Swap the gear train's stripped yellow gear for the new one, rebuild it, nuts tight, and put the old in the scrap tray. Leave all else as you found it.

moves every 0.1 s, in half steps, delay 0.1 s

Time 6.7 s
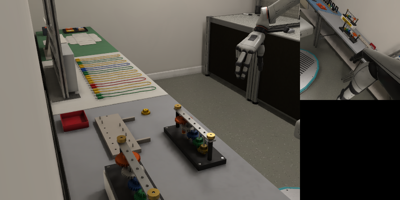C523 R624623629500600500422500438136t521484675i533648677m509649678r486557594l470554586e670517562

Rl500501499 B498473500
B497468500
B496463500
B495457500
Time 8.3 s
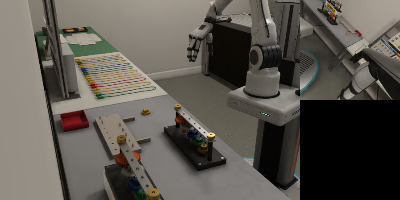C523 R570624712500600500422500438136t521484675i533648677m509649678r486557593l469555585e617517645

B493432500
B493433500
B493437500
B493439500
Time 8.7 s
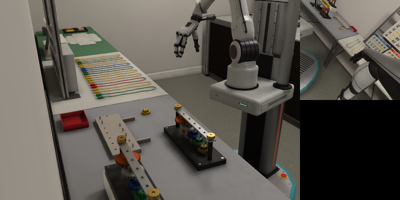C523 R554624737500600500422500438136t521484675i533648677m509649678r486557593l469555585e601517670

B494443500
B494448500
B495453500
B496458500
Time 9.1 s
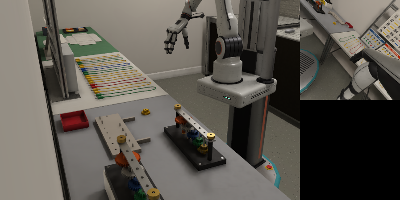C523 R541624757500600500422500438136t521484675i533648677m509649678r486557593l469555585e588517690

B496463500
B496468500
B497475500
B498482500
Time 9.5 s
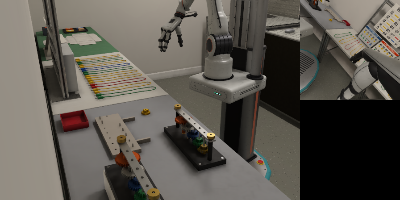C523 R534624769500600500422500438136t521484675i533648677m509649678r486557593l469555585e580517702

R501498496 B499488500
B500494500
hold
hold
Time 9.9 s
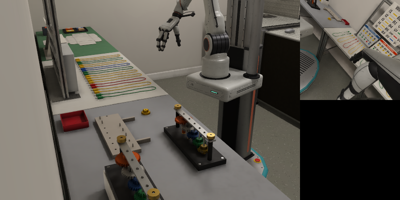C523 R532624772500600500422500438136t521484675i533648677m509649678r486557593l469555585e578517705

hold
hold
R500480497t500504501i500496501m500496500
R495462493t500505501i500495501m500495500
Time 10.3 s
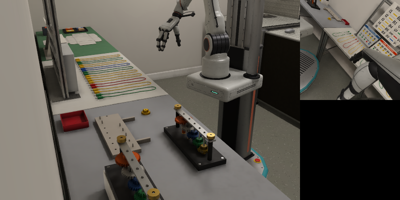C523 R532623772500600500422500438136t521484675i533647677m509649678r486557593l469555585e578517705

R474462481500506500500t500504501i501497500m500495500
R451474465500510500500t500507500m500495500
R430488450500514500500i501505498m500495500
R418496443500518500500t500505500i500503498m500495500
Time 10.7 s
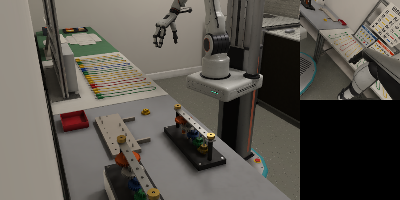C523 R524617767500600500419500442125t522493677i533636681m509642678r486557593l469555585e578515700

R413498439500518500500t500503500i500499497m500495500
R414498437502518501500t500508501i500508498m500497500l501500499
R420500434502518504500t500527501i500498500m500489500r500500497l501501497
R425500428502518504500t500504500i500502499m500496500r500500501l501500500
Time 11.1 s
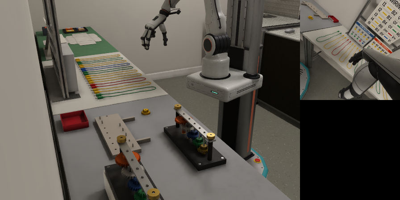C523 R503617752501600500410501455108t522507678i533640680m509634678r486557593l470556584e577511688

R433498424502516504500i500494498m500497500r500500501l500500501
R438498418502514504500t500491499i501496498m500499500
R445498409500512503500t500499500i500495500m500499500
R452500401499510504500t500516500i500498501m500492499r500500498l501500497
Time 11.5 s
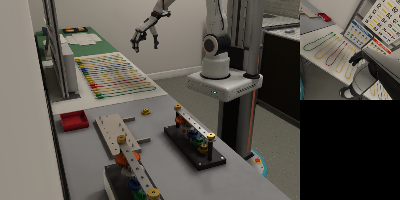C523 R489617734502600500406502466106t522504677i534632678m509630678r486557594l469555585e579509679

R460500397499510504500t500501500i500498500m500498500r500500501l501500500
R467500398500508503500t500498499m500499500r500500501
R470498395500508503500i500498499l500500501
R473498395499508504500t500499500i500497500m500498500
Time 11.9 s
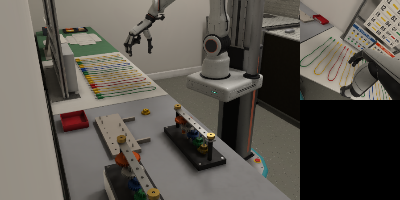C523 R482617714501600500404502471100t521507677i534630678m509627678r486557594l470555585e584509672

R471500393499508504500t500501500i500495500
R471500393500508503500t500511500m500495500r500500498l501500498
R473500395499508502500t501523499i499491500m500491499r500500496l501500496
R471498396497508503500t500501500i500497500m500498500r500500501l500500501
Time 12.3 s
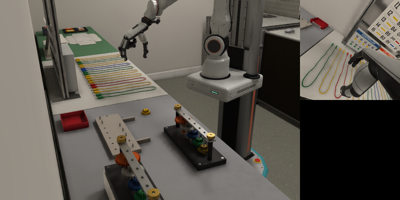C523 R474617688501600501402501479082t522519676i533623678m509621677r486557592l470555583e593509667

R470498395497508503500t500492500l500500502
R470498395499508502500t499491501i501499500m500501501
R473500395499508502500t500497500i500499500m500500501
R476500400497508503500
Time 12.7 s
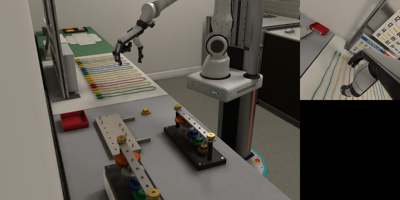C523 R468617668501600501401501485087t521512677i534621678m509621678r486557594l469555585e593509668

R485498436
R496498476m500500499
hold
hold
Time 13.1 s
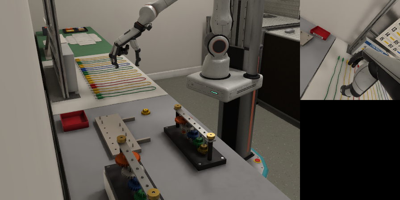C523 R466617657500600500401500488088t522512677i533621678m509621678r486557594l470555585e592508669

R497500459500504500500t500501500i500499500m500499500
R496500417500506500500t500506500i500498500m500497500r500500499l501500499
R501500400500508500500t500503500i500497500r500500499l501500500
R509498401500510500500t500513500i500493500m500494500r500500498l500500498
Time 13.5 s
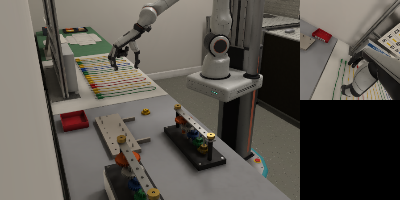C523 R466617642500600500400501492082t522516677i533619678m509619678r486557593l470555584e590508669

R519498402499510502500t500501500i500498500m500498500r500500501l500500501
R530500400499510502500t500508500i500496500m500496500r500500499l500500499
R540502398497510500500t500497500i500499500m500499500r500500501l501500501
R543500401498510499500t500499500
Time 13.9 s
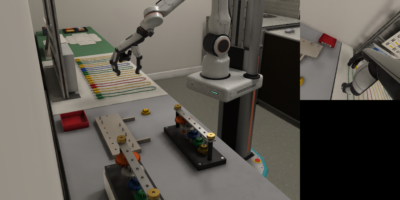C523 R470617623499600501400499499071t522522677i533614678m509615678r486557593l470555584e588508669

R546500403498510499500i500499500m500499500
R547500404498510499500m501500500
R549502406498510499500t500501500
R547502404497510497500t500510499i500495499m500496499r500500498l500500498
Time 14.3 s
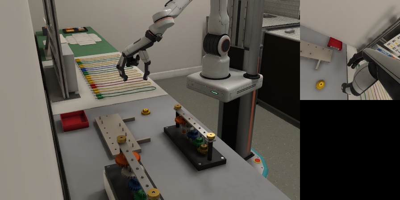C523 R482617598498600501400498509072t522520677i533613678m509614678r486557594l470555585e584509665

R549502403497510497500t500502500i500497500m500497500r500500501l500501500
R549500403500510497500t500509499i500495500m499495500r500500499l500500499
R550500407500510497500t501521497i499489499m499489499r500501496l500501497
R554502412498510496500t500499500i500499500m500500501r500500501l500500501
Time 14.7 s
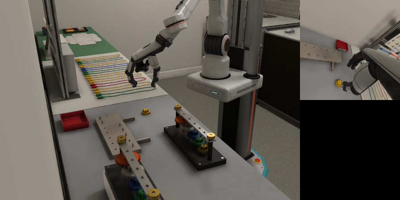C523 R493617577498600501402498518051t522534675i533605678m509606677r486557592l470556583e579510654

R554502418497512497500t500508499i500494499m500494499r499500500l501500500
R552500427497516497500t499493502i501502501m500501501r500500503l501499502
R553500432500518497500t500496501r500500501
R552502439500516497500t500504500i500497500m500496500r500500499l500500499
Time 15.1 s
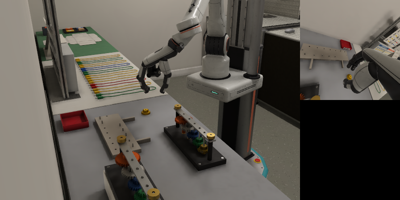C523 R505618559499600500404498529051t521532676i534604678m509605678r486557594l470555584e577513642

R554502443500516497500t500501500i500497500m500497500r500500501l500500501
R553500448500518497500t500507499i500496499m500496499r500501500l501500500
R552500449498518496500t501520495i499489498m500490497r500501497l501501498
R549502452497516497500t500501500i500496500m500496500r500500501l500500501
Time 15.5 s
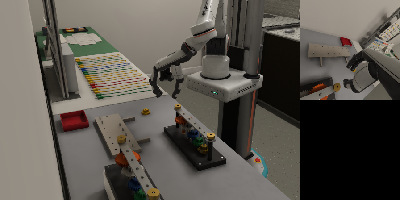C523 R517618547499600500409499542034t522543675i533597677m509598676r486558592l470556583e578518631

R542506462498512499500t500496501i500502501m500501501r500499501l500500501
R527512476500508497500t500502500i500499500m500498500r500500499l500500499
R515510489t500496501i501500500m500499500r500500501l501500500
R504504498t500503500i500497500m500497500r500500499l500500499
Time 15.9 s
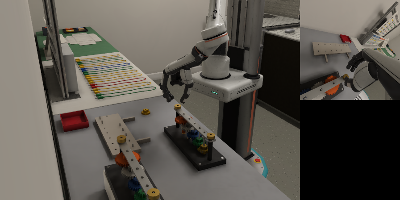C523 R524620540499600500413499549030t522544675i533595677m509595677r486557592l470556583e578521625

Rt499493502i500501501m500501502r500500501l500500501
Rm500501501l500500501
hold
hold
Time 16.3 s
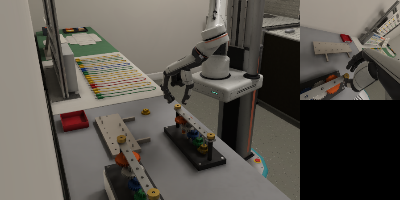C523 R524620540500600500412500548038t521537677i533596678m509596678r486557594l470556584e578521624

hold
R499496504
hold
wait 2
R502508507502500504500
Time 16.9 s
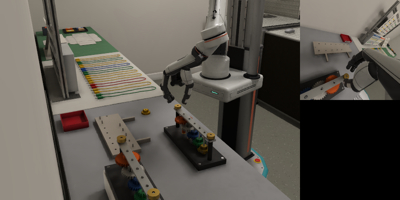C523 R524620540500600500412500548038t521537677i533596678m509596678r486557594l470556584e578521624

R504518508503500505500t500501500i500499500m500499500
R505522507503500505500
R503520505502500504500t500505500i500497500m500497500
R502518504t500506500i500494500m500495500
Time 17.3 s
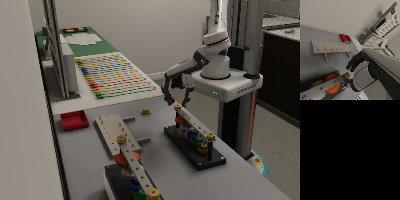C523 R525624541496600502412496548036t521538677i533595678m509595678r486557594l470556584e579522623

R502514504t500506500m500495500
R500508503t500506500i500494500m500495500
Rt500500499i500494500m500495500
Ri500494500m500495500
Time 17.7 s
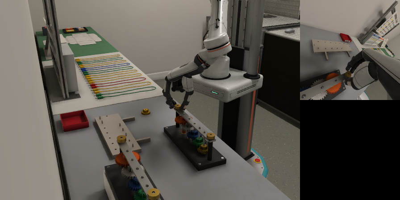C523 R525627541496600502413496548022t521544677i533586678m509588678r486557594l470556584e579522622

Ri500494500m500495500
Rt501508499i500497499m500498499
Rt502520495i499493497m500494496r500500496l501501497
Rt503530491i498489495m500489494l501501496
Rt503530490i497487495m499487494r500500496
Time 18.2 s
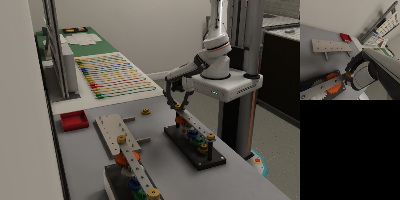C523 R525627542496600502413496548019t521544676i534584678m509585678r486557592l470556584e579522622

R500496503500498500500i497486495r500500496l501501497
R499498504500484500500t503529490m499486494r500500496l501501497
R499498504499468502500r500501496l500501497
R501498506499454502500r500501496l500501497
